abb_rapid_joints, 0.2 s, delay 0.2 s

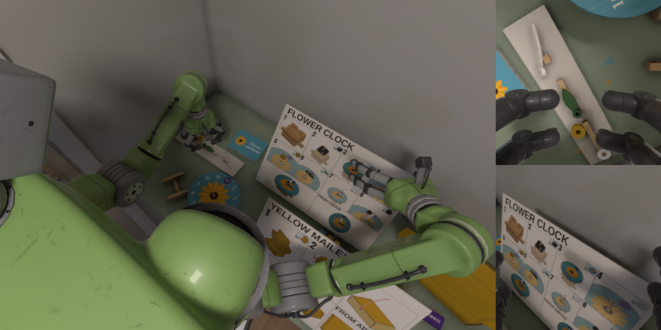R joints 58 -9 60 86 117 -143 99, 460 -418 360, 74 35 -57, 43 -90 0, 126, tips 18 -74 147, 18 74 147, -18 74 147, -18 -74 147. L joints -12 0 42 70 63 -149 30, 499 100 110, -4 -3 -100, -73 69 1, 32, tips 18 26 131, 18 -23 130, -18 -23 131, -18 23 130. Torso joints 768. Base. Camera 39 -274 991, 43 21 -88, 40 -92 -2
T_ROB_R: MoveAbsJ [58.1,-9.3,59.9,85.6,116.6,-142.8,99.0], vmax, fine, tool0;
T_ROB_R: g_MoveTo 126.1;
T_ROB_R: Set_thumb [18.4,-73.8,146.7];
T_ROB_R: Set_index [18.4,73.7,146.7];
T_ROB_R: Set_middle [-18.4,73.7,146.7];
T_ROB_R: Set_ring [-18.4,-73.7,146.7];
T_ROB_L: MoveAbsJ [-11.7,0.0,41.7,69.6,63.3,-148.9,30.1], vmax, fine, tool0;
T_ROB_L: g_MoveTo 32.2;
T_ROB_L: Set_thumb [18.4,25.6,131.1];
T_ROB_L: Set_index [18.4,-22.6,130.4];
T_ROB_L: Set_middle [-18.4,-23.0,130.6];
T_ROB_L: Set_ring [-18.4,23.0,130.4];
Set_torso [768.2];
Set_base [0.0,0.0,0.0];

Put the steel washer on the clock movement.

T_ROB_R: MoveAbsJ [58.2,-9.3,59.9,85.6,116.6,-142.8,99.0], vmax, fine, tool0;
T_ROB_R: Set_index [18.4,73.6,146.7];
T_ROB_R: Set_middle [-18.4,73.6,146.7];
T_ROB_L: MoveAbsJ [-7.2,10.3,32.5,65.6,65.0,-150.2,-0.4], vmax, fine, tool0;
T_ROB_L: g_MoveTo 27.2;
T_ROB_L: Set_thumb [18.4,23.1,130.9];
T_ROB_L: Set_index [18.4,-23.4,131.1];
T_ROB_L: Set_middle [-18.4,-22.8,131.2];
T_ROB_L: Set_ring [-18.4,22.8,131.1];
Set_base [0.1,0.0,0.0];
